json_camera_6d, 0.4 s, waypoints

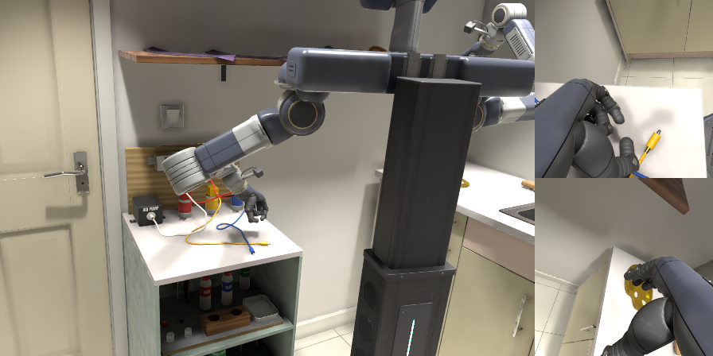R 641 -306 1390, -6 95 31, -23 -31 92, 96, tips 15 -12 123, 21 106 124, 4 106 125, -13 107 122, -28 104 102. L -27 147 1394, 17 98 5, -51 13 -85, 9, tips 17 -30 107, 18 -64 108, 6 -43 74, -10 -40 66, -21 -39 60. Base. Camera 640, 6 -95 -31
{"right": {"position": [0.641, -0.306, 1.390], "rotation": [-0.971, 0.019, -0.237, -0.231, -0.311, 0.922], "gripper": 0.096, "thumb": [0.015, -0.012, 0.123], "index": [0.021, 0.106, 0.124], "middle": [0.004, 0.106, 0.125], "ring": [-0.013, 0.107, 0.122], "little": [-0.028, 0.104, 0.102]}, "left": {"position": [-0.027, 0.147, 1.394], "rotation": [0.842, -0.118, -0.527, -0.513, 0.129, -0.849], "gripper": 0.009, "thumb": [0.017, -0.030, 0.107], "index": [0.018, -0.064, 0.108], "middle": [0.006, -0.043, 0.074], "ring": [-0.010, -0.040, 0.066], "little": [-0.021, -0.039, 0.060]}, "base": [0.000, 0.000, 0.000]}

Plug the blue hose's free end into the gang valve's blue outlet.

{"right": {"position": [0.641, -0.306, 1.391], "rotation": [-0.971, 0.019, -0.237, -0.231, -0.311, 0.922], "gripper": 0.096, "thumb": [0.015, -0.012, 0.123], "index": [0.021, 0.106, 0.124], "middle": [0.004, 0.106, 0.125], "ring": [-0.013, 0.107, 0.122], "little": [-0.028, 0.104, 0.102]}, "left": {"position": [-0.051, 0.179, 1.376], "rotation": [0.516, -0.059, -0.854, -0.853, 0.052, -0.519], "gripper": 0.009, "thumb": [0.017, -0.030, 0.106], "index": [0.018, -0.064, 0.108], "middle": [0.006, -0.044, 0.074], "ring": [-0.010, -0.040, 0.065], "little": [-0.022, -0.039, 0.059]}, "base": [0.000, 0.000, 0.000]}
